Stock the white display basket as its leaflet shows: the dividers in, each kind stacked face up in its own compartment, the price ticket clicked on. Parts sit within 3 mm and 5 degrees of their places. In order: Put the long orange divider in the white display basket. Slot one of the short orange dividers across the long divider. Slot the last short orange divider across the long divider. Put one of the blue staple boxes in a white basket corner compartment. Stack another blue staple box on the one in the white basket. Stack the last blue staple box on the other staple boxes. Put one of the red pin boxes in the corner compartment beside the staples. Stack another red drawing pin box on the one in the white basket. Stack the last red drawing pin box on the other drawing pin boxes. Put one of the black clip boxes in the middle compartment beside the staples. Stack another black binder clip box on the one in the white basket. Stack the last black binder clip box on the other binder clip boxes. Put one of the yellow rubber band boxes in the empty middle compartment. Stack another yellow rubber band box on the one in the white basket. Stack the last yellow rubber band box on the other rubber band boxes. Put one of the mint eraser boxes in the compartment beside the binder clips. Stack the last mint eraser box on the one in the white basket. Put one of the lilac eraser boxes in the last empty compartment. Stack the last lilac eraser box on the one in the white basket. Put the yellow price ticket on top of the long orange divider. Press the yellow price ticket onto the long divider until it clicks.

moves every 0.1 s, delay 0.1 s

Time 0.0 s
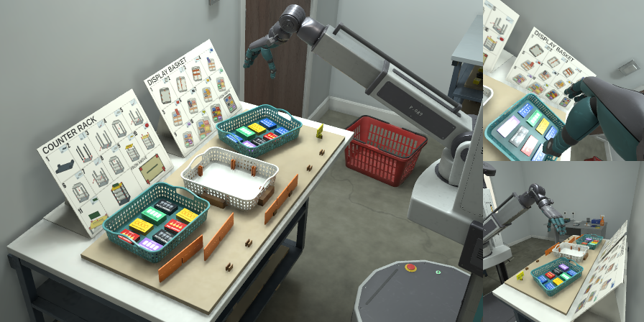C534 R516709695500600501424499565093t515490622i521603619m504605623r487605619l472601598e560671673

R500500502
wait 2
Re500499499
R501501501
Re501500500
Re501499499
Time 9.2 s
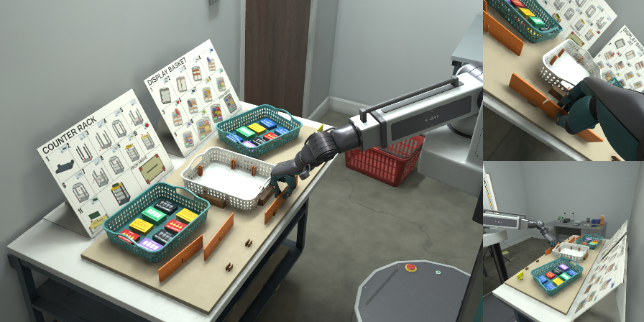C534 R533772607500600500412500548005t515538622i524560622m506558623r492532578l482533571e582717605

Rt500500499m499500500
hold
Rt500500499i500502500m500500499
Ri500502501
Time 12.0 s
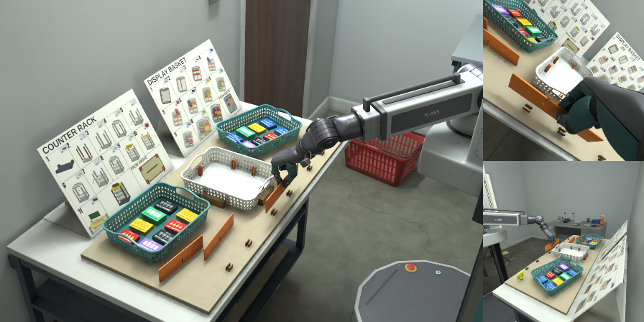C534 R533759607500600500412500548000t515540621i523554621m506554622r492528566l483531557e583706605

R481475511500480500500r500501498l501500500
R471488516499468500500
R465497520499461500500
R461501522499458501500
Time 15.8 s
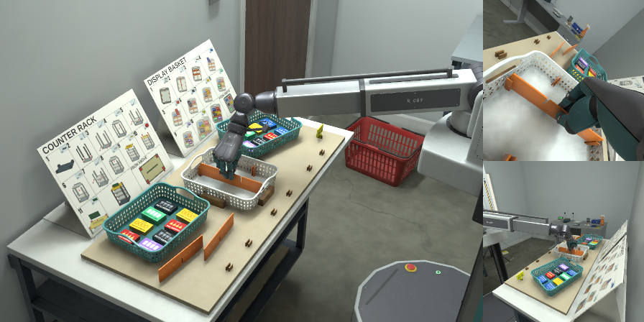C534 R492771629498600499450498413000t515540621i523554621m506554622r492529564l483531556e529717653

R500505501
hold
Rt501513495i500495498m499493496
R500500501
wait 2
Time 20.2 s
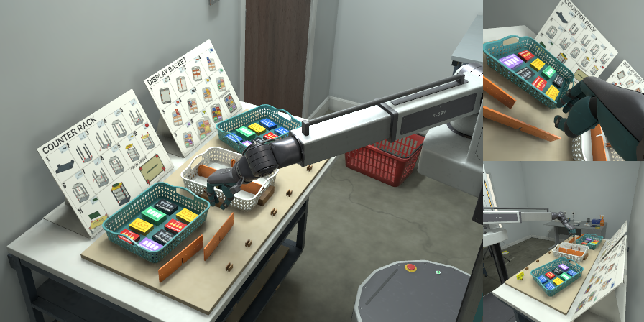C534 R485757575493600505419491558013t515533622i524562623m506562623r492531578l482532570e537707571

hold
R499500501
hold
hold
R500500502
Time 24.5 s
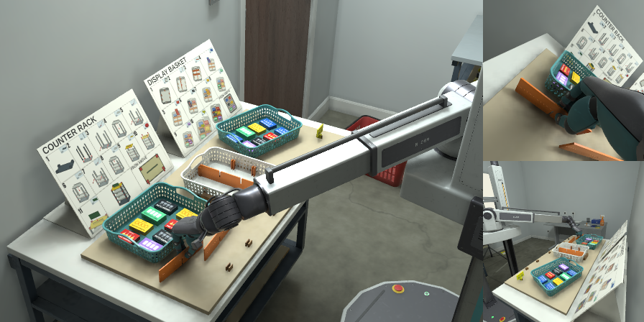C534 R463772542493600505420491559003t515539622i524558622m506555623r492531578l482532570e514721537

Rt500503499i499499500m500497499
Rt501509497i499497499m499494498r500499497l501500498
Rt501515494i498495498m499491496r500499496l501499496
Rt501515494i498494498r500499496l502499496
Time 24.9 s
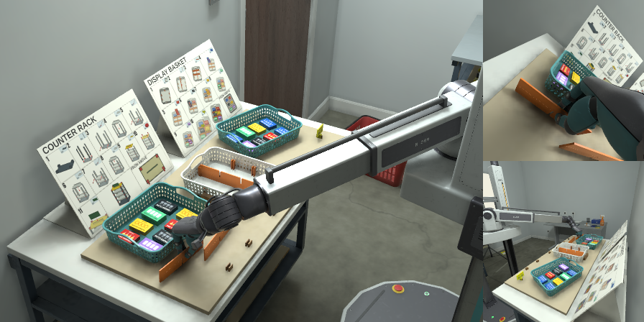C534 R463772542493600505420491559001t515538622i524554621m506554623r492531578l482532570e514721537

Rr500499496l502499496
Rr500499496l502500496
Ri499493498r500499496l501499496
Rr500499496l501499496
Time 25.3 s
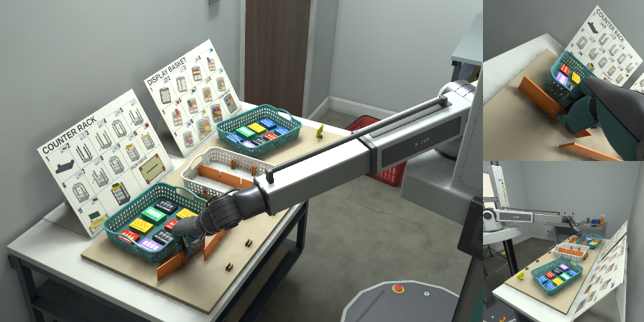C534 R463772542493600505420491559000t515540621i523554621m506553623r492530574l483531565e514721537

Rr500499496l500499496
R500496502i499494498r500499496
R500490502r500499496
R500478501r500499496l500501499
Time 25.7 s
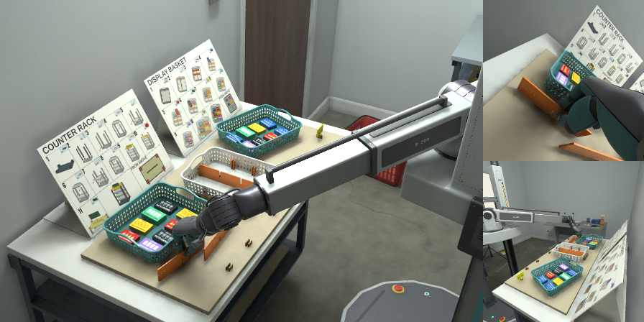C534 R463772542493600505420491559000t515540622i523554621m506553623r492529569l484530559e514720537

R500465501
R500458502
R500458504
R502464514
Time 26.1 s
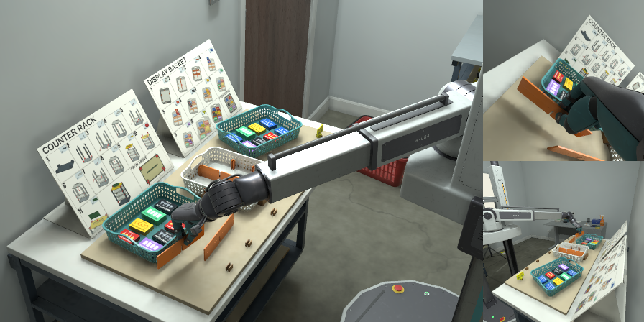C534 R463759543493600505420491559000t515540622i523554621m506553623r492528566l483531558e514709537

R505475529499499499500i499495498r500501498l500500499
R508487542499497499500
R510496549499497499500
R511500553500497499500t500513494r499501498
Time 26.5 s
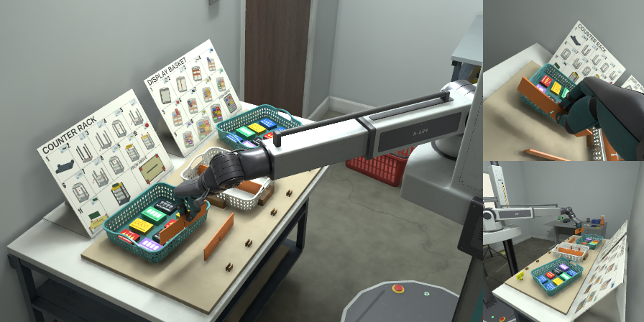C534 R465748551494600504419492559000t515540622i523554621m506553623r492528565l483531557e517699548

R511501554500497499500
R511502555499497499500
R511502555499497499500
R511501555500497499500
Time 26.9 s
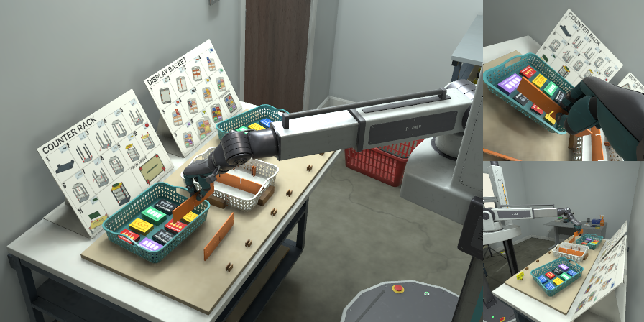C534 R470748573495600503416494555000t515540621i523554621m506553623r492529564l483531556e523699569

R511501554500497499500
R512502554499497499500
R512502554499497499500
R511501554500497499500
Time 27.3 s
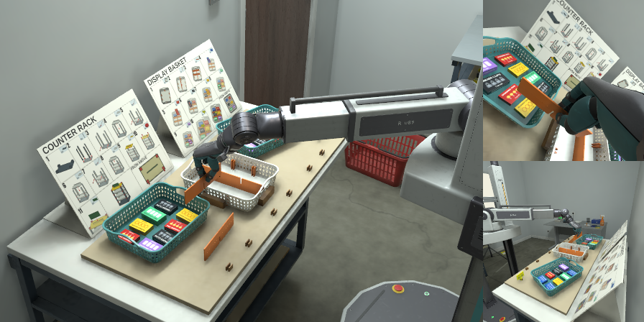C534 R476749599496600502413496550000t515540621i523554621m506553623r492529564l483531556e529699591

R511501555500497498500
R511502554500497498500
R511504552500497499500
R509509545500497499500
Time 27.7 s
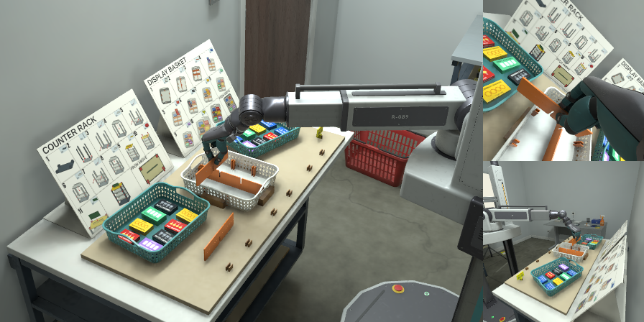C534 R480749620498600501411498546000t515540621i523554621m506553623r492529564l483531556e533699612

R507515534
R504517520500499500500
R502515509
R500509502
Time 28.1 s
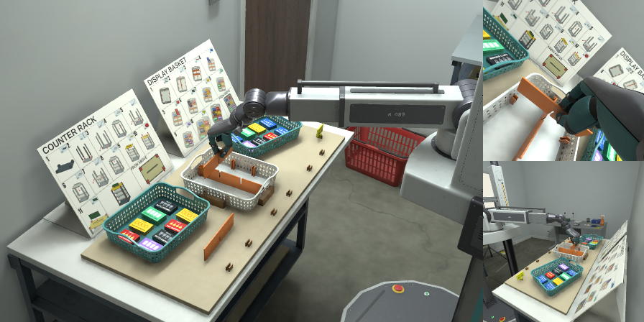C534 R484754636499600501410499543000t515540621i523554621m506553623r492529564l483531556e536704625

R500503501
R500501501
hold
hold
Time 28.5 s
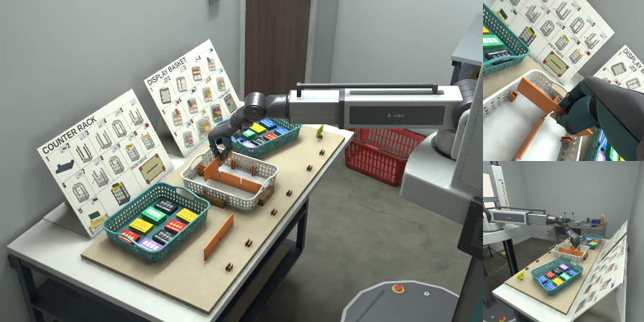C534 R484758637499600501409499542000t515540621i523554621m506553623r492529564l483531556e536706625

hold
hold
hold
R500500500499500500500
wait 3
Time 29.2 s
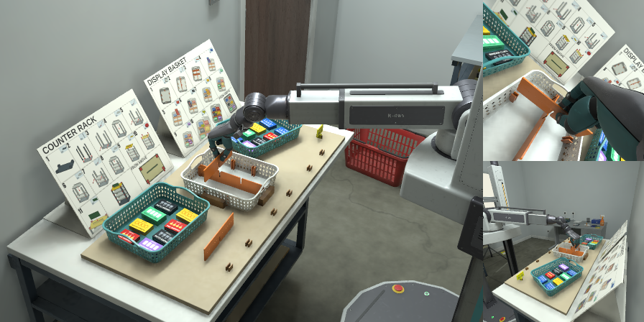C534 R484758637499600500409499542000t515540621i523554621m506553623r492529564l483531556e536706625

R500501505500500501500
R500503509500501502500
R500503509500501502500
R500502508500501502500
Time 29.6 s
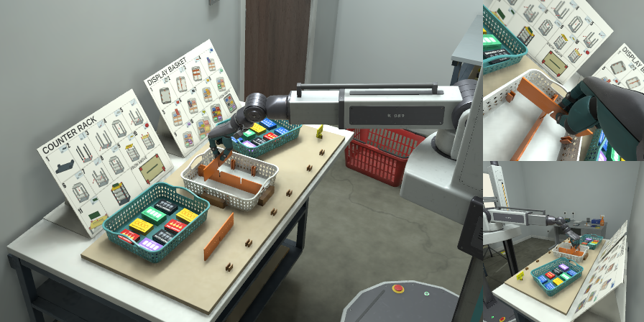C534 R484759639497600500410498543000t515540621i523554621m506553623r492529564l483531556e536707626

R500501506
hold
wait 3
R501499501
R504500500
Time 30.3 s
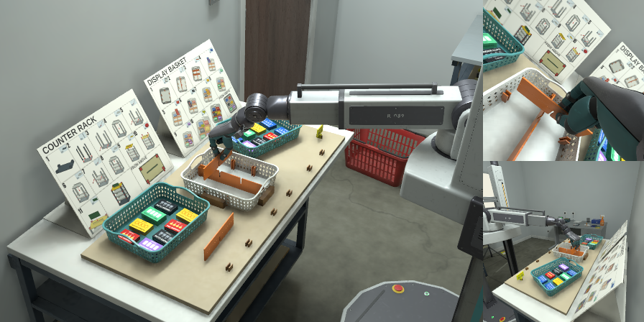C534 R484759641496600500410496544000t515540621i523554621m506553623r492529564l483531556e537708627

R505501499
R505501499
R504503500
R502505501
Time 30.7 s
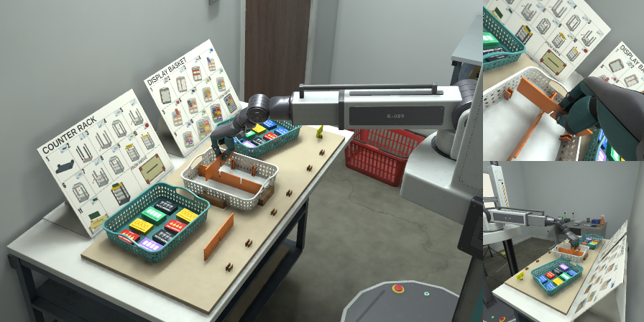C534 R486760640496600500410496544000t515540621i523553621m506553623r492529564l483531556e539708627

R502505501
R502506502t500513495
R501506502
R500500501
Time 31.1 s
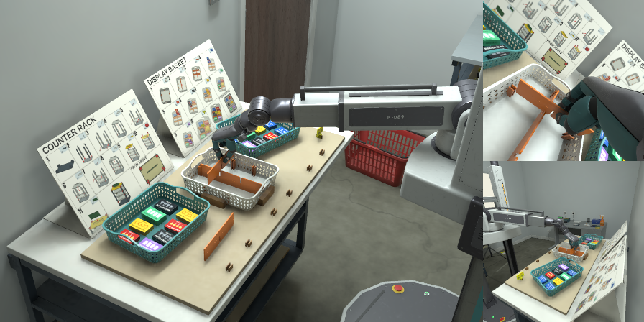C534 R486761640496600500410496544000t515540621i523553621m506553623r492529564l483531556e540710626

R501497502
hold
R500500502
hold
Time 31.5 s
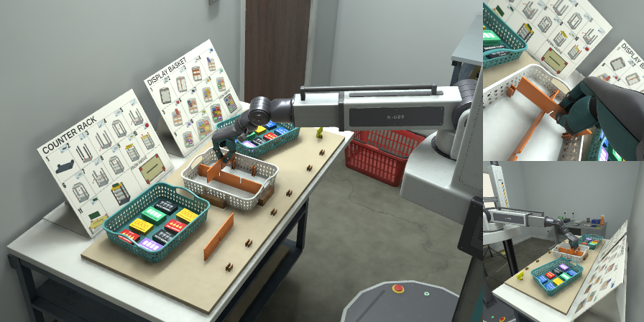C534 R487761640496600500410496544000t515540621i523553621m506553623r492529564l483531556e540710626

hold
R501497502
R501494502
R500493502
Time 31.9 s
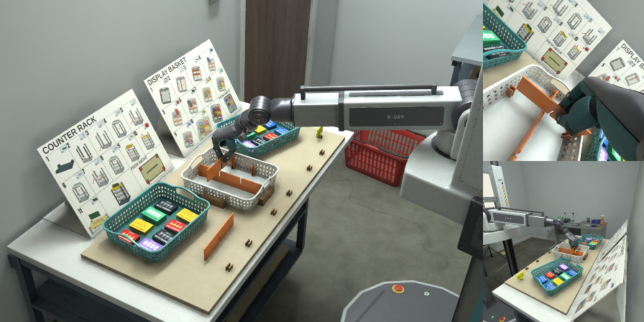C534 R487761640496600500410496544000t515540621i523553621m506553623r492529564l483531556e540709627

R500494501
R500496501
hold
hold
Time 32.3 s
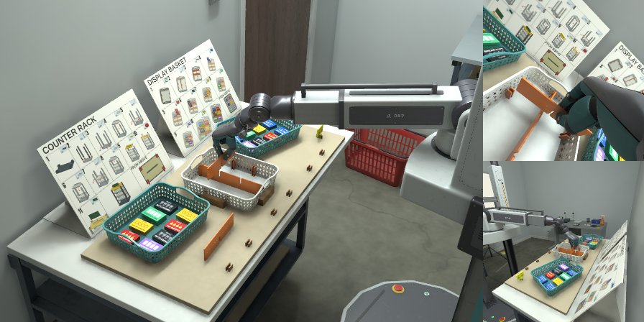C534 R487759640496600500410496544000t515540621i523553621m506553623r492529564l483531556e540707627

hold
hold
R500501501
R500503501500501500500
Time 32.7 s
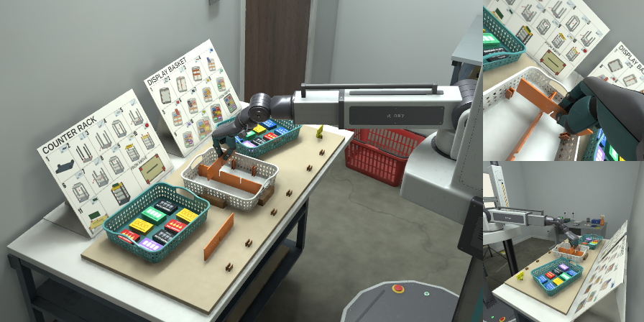C534 R487759640496600500410496544000t515540621i523553621m506553623r492529564l483531556e540707627

R499505501501502499500
R500506501
R500506502
R500506502
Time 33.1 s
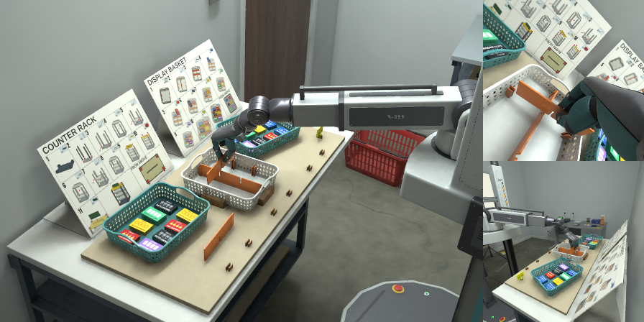C534 R486761639497600501411497545000t515540621i523553621m506553623r492529564l483531556e539709626

R501506502
R501506502
R500498502
hold
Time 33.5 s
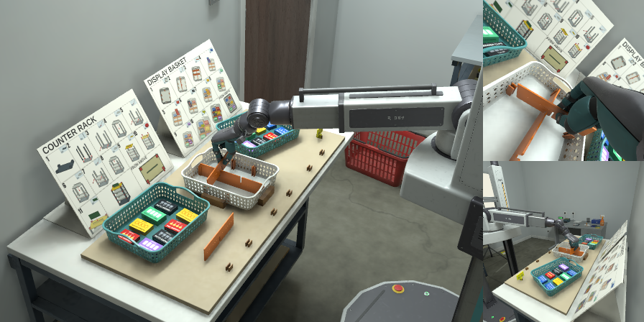C534 R486763639497600502411497545000t515539622i523553621m506552622r492529564l483531556e539711626

Rt499513495i500496499
hold
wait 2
R501497502
R501493502
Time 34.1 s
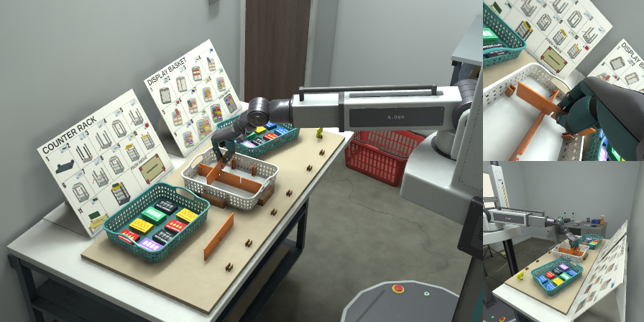C534 R486762640497600502411497545000t515539622i524553621m506552623r492529564l483531556e539710626

R501492502
R500493501
R500496501
R500498501
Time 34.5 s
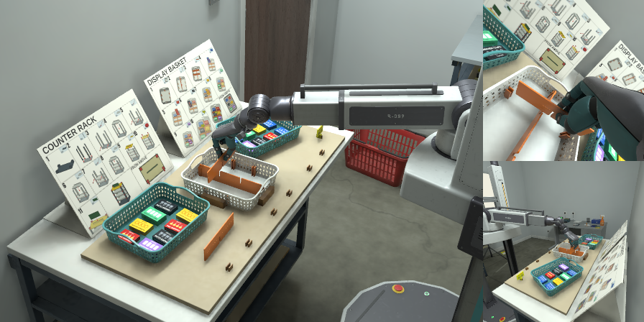C534 R487759640497600501411497545000t515539622i524553621m506553623r492529564l483531556e539707626

hold
hold
hold
R500501501499502500500
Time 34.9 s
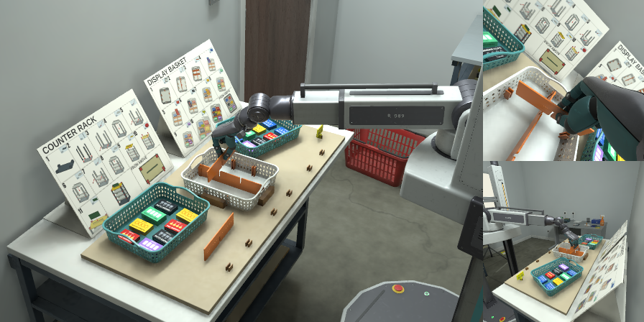C534 R487758640497600501411497545000t515539622i524553621m506553623r492529564l483531556e539707626

R500504502498505499500
R500505502497506498500
R500505502498504499500
R500505501
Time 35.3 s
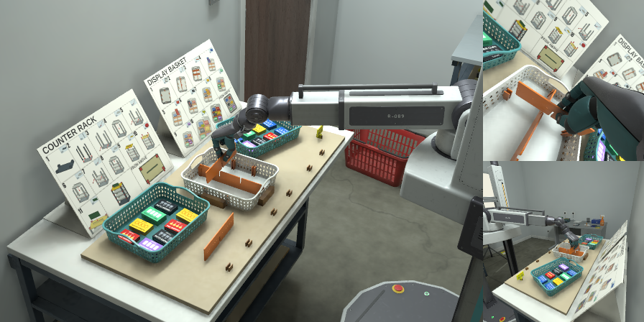C534 R487760640499600499414500551000t515539622i524553621m506553623r492529564l483531556e538708626

R501506501
R501506502
R500506502
R500506502
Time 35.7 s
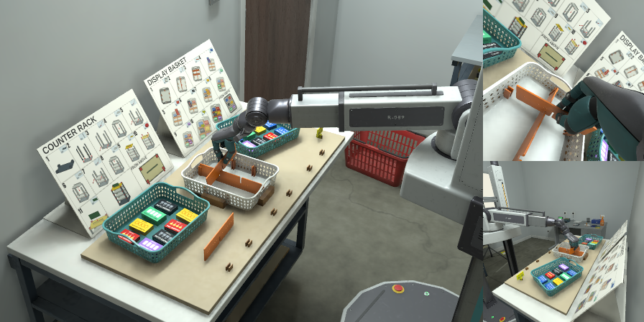C534 R487762640498600499414499551000t515539622i524553621m506552623r492529564l483531556e538710625

R500499501
hold
R501498502
hold
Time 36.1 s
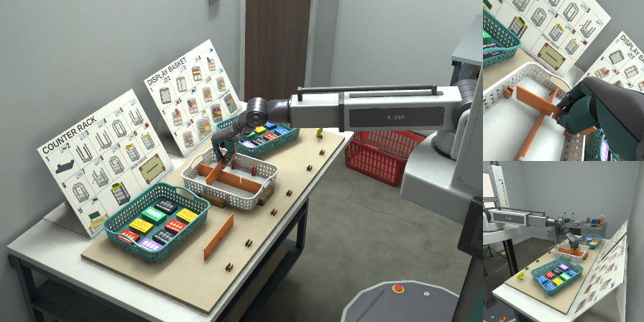C534 R486762640499600499414499551000t515539622i524553621m506552623r492529564l483531556e538710625

hold
hold
R500496502
R500491502
R499489501496500502500
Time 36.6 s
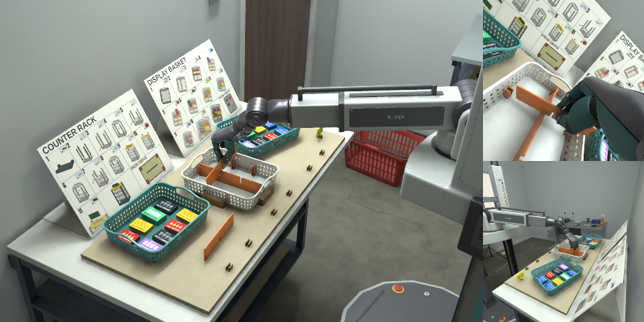C534 R487762640499600499414499551000t515539622i524553621m506553623r492529564l483531556e538709626

R498489499492500504500
R497494498489499506500
R497499497488499507500
R498501498492500505500
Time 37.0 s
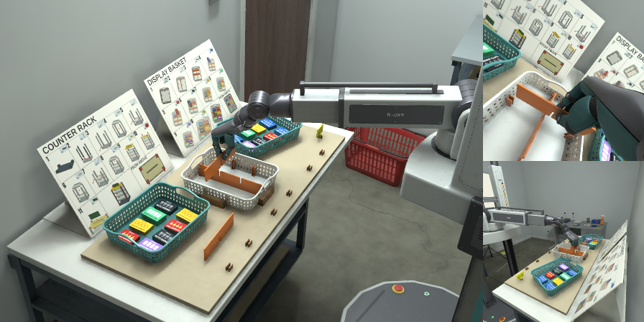C534 R486758639494599491414500551000t514539622i524553621m506553623r492529564l483531556e539707629

R500500500497500502500t501514495
R500500501
hold
R500500501499500500500
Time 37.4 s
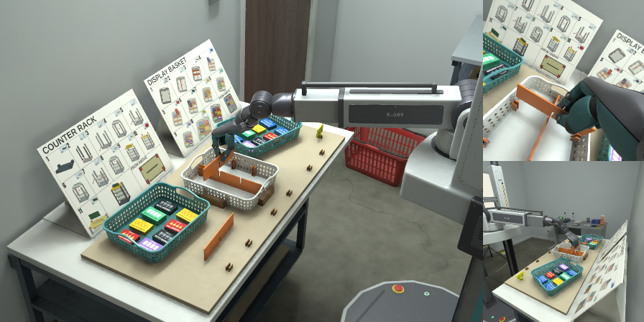C534 R485758638489598482414500551000t514539622i524553621m506553623r492529564l483531556e541708631

hold
hold
hold
R500502500502499499500
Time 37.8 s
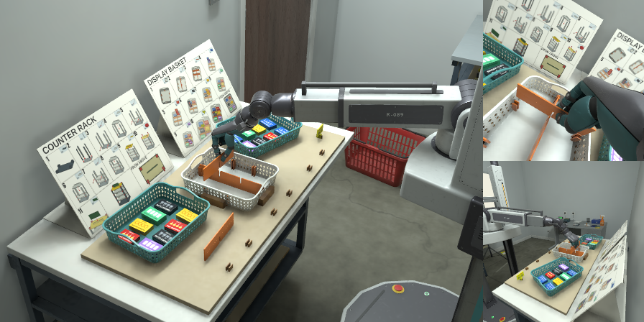C534 R485758638489598481414500551000t515540622i524553621m506553623r492529564l483531556e541708631

R500504499504498499500
R500504499504498499500
R500505500
R500506501501500499500
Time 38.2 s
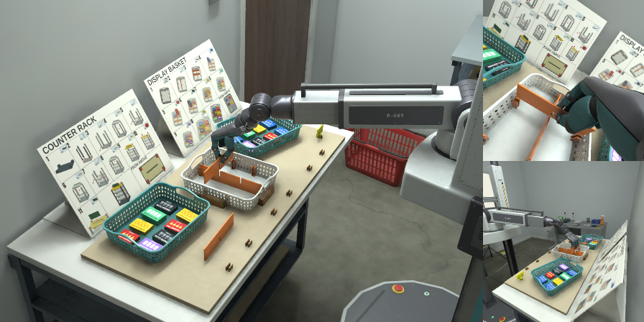C534 R485760637491599485413499549000t515540622i524553621m506553623r492529564l483531556e540709629

R501506501
R501505501
R500505501
R500506501
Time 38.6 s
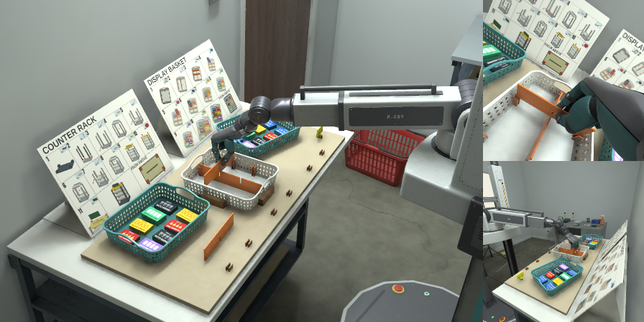C534 R485762637491599486413499549000t515540622i524553621m506553623r492529564l483531556e540710629

R500506501
R500505501
R500505501
R500505501
